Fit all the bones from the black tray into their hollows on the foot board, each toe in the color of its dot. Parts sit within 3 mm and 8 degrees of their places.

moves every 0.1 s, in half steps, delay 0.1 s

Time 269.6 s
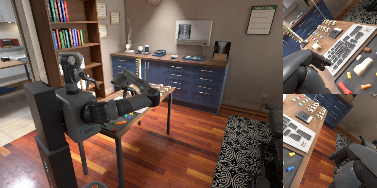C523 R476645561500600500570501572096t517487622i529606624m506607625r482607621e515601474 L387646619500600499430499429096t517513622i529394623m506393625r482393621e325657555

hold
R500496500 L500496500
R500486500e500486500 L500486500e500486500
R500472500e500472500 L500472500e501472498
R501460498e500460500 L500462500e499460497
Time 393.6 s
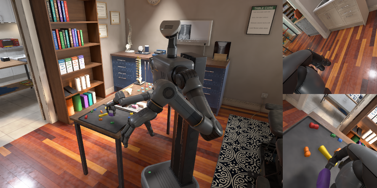C523 R436691593498600501429498570030t516513624i526574625m506544566r487541558e540644604 L498609394501600500595499531096t517513622i529394623m506393625r482393621e582620423

R555500578501562498500m500501498r500501499e525498490
R555502578501562498500e516494503
R554500580501564498500e513496500
R557500579501564498500e510496507
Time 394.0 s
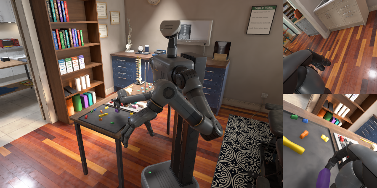C523 R448691610500600501468499595030t516513624i526574625m506545564r487542557e545643603 L498609394501600500595499531096t517513622i529394623m506393625r482393621e583620423

R556500576501562498500e507498504
R555500578501562498500e505498504
R555502578501564498500e501498507
R554502580503564499500e497502501
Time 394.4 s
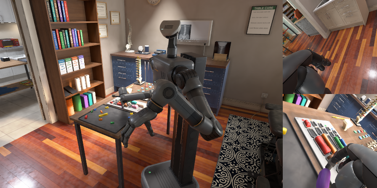C523 R460691627500600501514499599030t516513624i526574625m506545564r487542557e546642604 L498609394501600500595499531096t517513622i529394623m506393625r482393621e583620423

R553502577503562499500e495506488
R552504572500558500500e489506486
R545510562500550500500
R532520544503536499500
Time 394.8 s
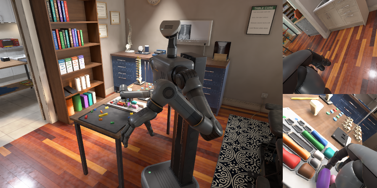C523 R471692643501600501555499584030t516513624i526574625m506545564r487542557e544643602 L498609394501600500595499531096t517513622i529394623m506393625r482393621e583620423

R520526528503522499500
R511518514501512498500
R503506504
hold
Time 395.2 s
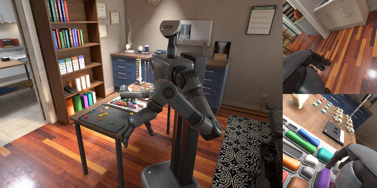C523 R474696647502600502564497577030t516513624i526574625m506545564r487542557e543644601 L498609394501600500595499531096t517513622i529394623m506393625r482393621e583620423

hold
hold
hold
R499508502502502501500
R501516503
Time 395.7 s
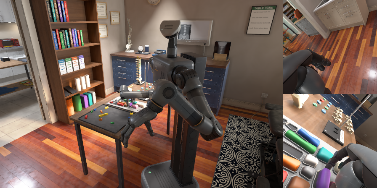C523 R473696647502600502564497577030t516513624i526574625m506545564r487542557e542644601 L498609394501600500595499531096t517513622i529394623m506393625r482393621e583620423

R501516503500502500500
R500514500
R500508500
hold
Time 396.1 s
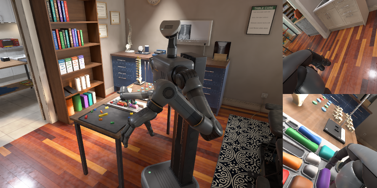C523 R473699647502600502565497576030t516513624i526574625m506545564r487542557e542644600 L498609394501600500595499531096t517513622i529394623m506393625r482393621e583620423

hold
Rt501509500i499492499
Rt500499500i500499500
Ri500501500
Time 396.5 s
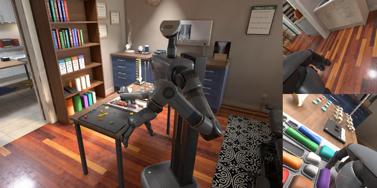C523 R474699647502600502565497576032t516511624i526575625m506545564r487542557e542644600 L498609394501600500595499531096t517513622i529394623m506393625r482393621e583620423

Rt500499500i500502500
Rt500499500i500502500
Rt500498500i500502500
R500494500t501493500i501509500m500499504r500499504
R500486500t501495500m500499507r500499505
R500478500t501498500m500499507r500499505
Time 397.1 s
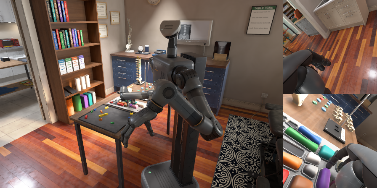C523 R474698647502600502565497576040t516507624i527582625m506544566r487541559e542644600 L498609394501600500595499531096t517513622i529394623m506393625r482393621e583620423

R500476500t500501500m500500506r500499505
Rm500500504r500499505
R499496502m500500503
hold
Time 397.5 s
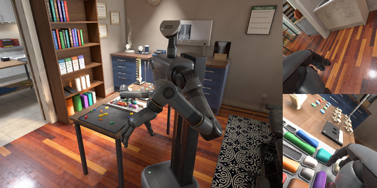C523 R474695647502600502565497576042t517507624i527585625m506544573r487540566e542644601 L498609394501600500595499531096t517513622i529394623m506393625r482393621e583620423

R500500500
hold
hold
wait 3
R495488496500498500500t500503500i499495500
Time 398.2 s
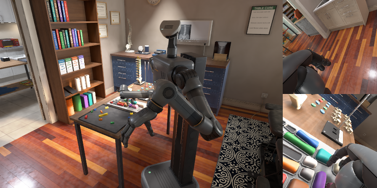C523 R474695647502600502565497576041t517507624i527585625m506543574r487540566e542644601 L498609394501600500595499531096t517513622i529394623m506393625r482393621e583620423

R487478489500494500500t500509500i499489500
R469480478500486500500t500510500i499488500e488500510
R449488464500478500500t500509500i499488500e480502510
R425496448500470500500t500507500i499494500e466504506
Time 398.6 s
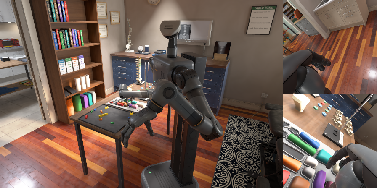C523 R469691643502600503559497581028t517515624i526574625m506543574r487540566e540644602 L498609394501600500595499531096t517513622i529394623m506393625r482393621e583620423

R408500437501462503500t500507500i499495500e454504502
R402500432501458503500t500499500i500497500e450502502
R403500430502458501500t500504499i499492498m500500499r500500499e445502502
R400500431502458501500t500504500i500499500m500500501r500501500e442500500
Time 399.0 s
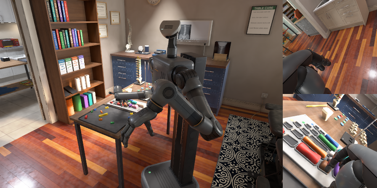C523 R449691630500600504534497594019t517520624i525568625m506543574r487540566e529645602 L498609394501600500595499531096t517513622i529394623m506393625r482393621e583620423

R402500432501458503500t501505499i500497499m500501500e441498498
R402498432499458502500t501509498i500494498m500500498r500500498e439496497
R404500433500458500500t500501500i500503500m500500501r500500501
R410504438502462501500m500500501
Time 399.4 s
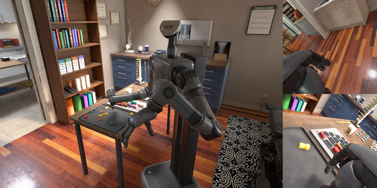C523 R428691615499600504503496600009t517528622i525561623m506544573r487541565e515644601 L498609394501600500595499531096t517513622i529394623m506393625r482393621e583620423

R421508443501466503500
R442518458501474503500i500502501
R464524473499484502500
R483518489
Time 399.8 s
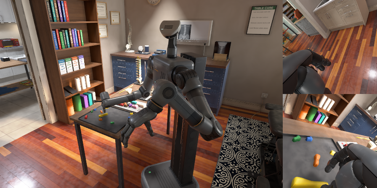C523 R413694604497600506480494598014t517525623i525568625m506544575r487541567e506643599 L498609394501600500595499531096t517513622i529394623m506393625r482393621e583620423

hold
hold
hold
R500514500500498500500t500505500i500494500
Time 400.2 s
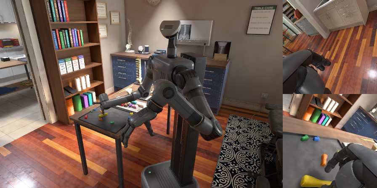C523 R411696603497600505479495598015t517525623i525568625m506544575r487541567e506643598 L498609394501600500595499531096t517513622i529394623m506393625r482393621e583620423

R502528501
R502530501t500505500i500494500
R500524500t500504500i500494500
R500512500t500504500i500494500
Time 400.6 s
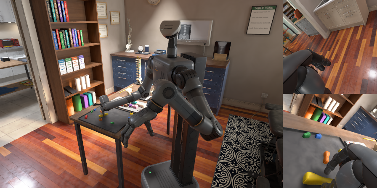C523 R411701603497600505478495597006t517530623i525562625m506544575r487541567e505643598 L498609394501600500595499531096t517513622i529394623m506393625r482393621e583620423

Rt500504500i500494499
Rt500504500i500493499
R500500500t500502500i500496499
Rt501506498i500493497m500500498r500500498
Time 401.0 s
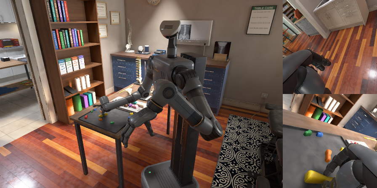C523 R411702603497600505478494597001t517533624i524557625m506544575r487541567e506643597 L498609394501600500595499531096t517513622i529394623m506393625r482393621e583620423

Rt501512496i499489495m500500497r500500497
Rt502513496i499488495m500500497
R500498500t502513496i499488495m500500497r500500497
R500490500m500500497r500500497
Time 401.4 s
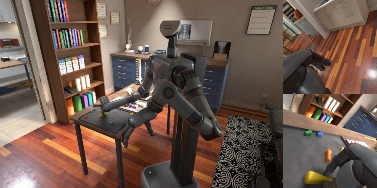C523 R411702603497600505478495597000t516534623i524555624m506544572r487541564e505643597 L498609394501600500595499531096t517513622i529394623m506393625r482393621e583620423

R498482504m500500497r500500497
R496470513500494500500m500500497r500500497e503494521
R490462529500486500500
R483460552501476498500m500500497r500500497
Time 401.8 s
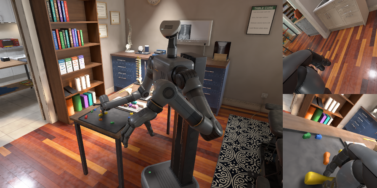C523 R411697605497600505475494597000t516534623i524555624m506544568r487541561e506642601 L498609394501600500595499531096t517513622i529394623m506393625r482393621e583620423

R478468576499464497500
R477478591498452499500t503512496m500500497r500501498
R482486600498446499500
R490492602498442499500e536460586
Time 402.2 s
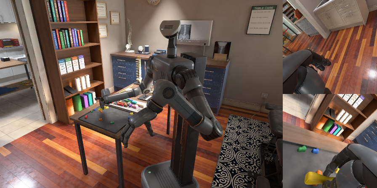C523 R406691622497600503448496585000t516534623i524555624m506544565r487541558e511637616 L498609394501600500595499531096t517513622i529394623m506393625r482393621e583620423

R499496598498442499500m500501499r500501499e536454585
R511498590500442500500e540450577
R519498583499442502500e538444572
R529500577497442501500
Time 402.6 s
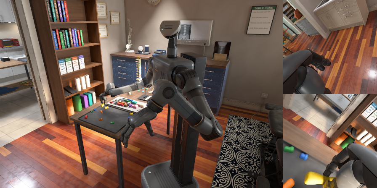C523 R407691642497600501416497555000t516534623i524555624m506545564r486542557e519626633 L498609394501600500595499531096t517513622i529394623m506393625r482393621e582620423

R539500570497444501500
R548500561497444501500
R553500555497446501500
R554498544500454500500
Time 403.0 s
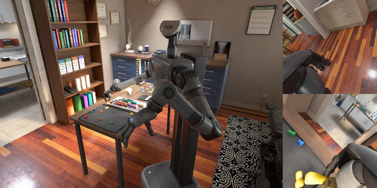C523 R415691656497600498401497515000t516534623i524555624m506545564r486542557e524607648 L498609394501600500595499531096t517513622i529394623m506393625r482393621e582620423

R551498536500462500500e493418532
R550500529500466500500e505454516
R558502526500462500500e530504502
R578502527498454499500t504512496e554538489
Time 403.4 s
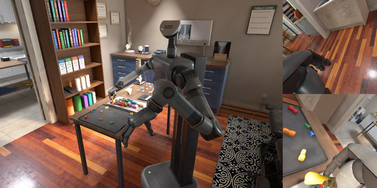C523 R427690664497600498401497486000t516534623i524555624m506545564r486542557e526597652 L498609394501600500595499531096t517513622i529394623m506393625r482393621e583620423

R592504525496450500500
R599510520497448501500
R589520514497456501500
R565530508498468499500
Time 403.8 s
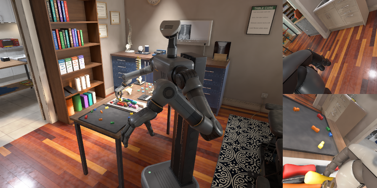C523 R446691669496600496412495452000t516534623i524555624m506545564r486542557e536604649 L498609394501600500595499531096t517513622i529394623m506393625r482393621e583620423

R539530501498480499500
R518518500
hold
hold
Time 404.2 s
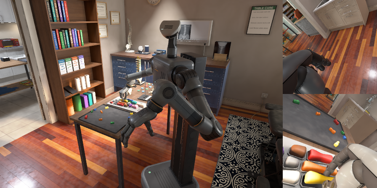C523 R453696670497600494419494442000t516534623i524555624m506545564r486542557e537607647 L498609394501600500595499531096t517513622i529394623m506393625r482393621e583620423

hold
R498508499503502499500
R498516499506504501500
R499518497
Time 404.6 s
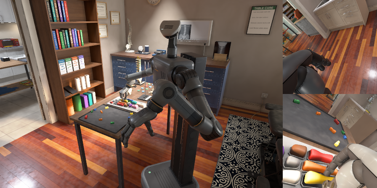C523 R453697670497600496418495443000t516534623i524555624m506545564r486542557e537608647 L498609394501600500595499531096t517513622i529394623m506393625r482393621e583620423

R501516498
R500508500
hold
hold
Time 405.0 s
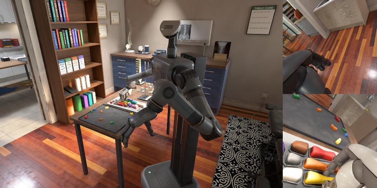C523 R453700670496600497418495443000t517534623i524555624m506545564r486542557e536609647 L498609394501600500595499531096t517513622i529394623m506393625r482393621e583620423

Rt503509498i499491497
R501502498t501503499i500497499
Rt500499500i500501500
Rt500499500
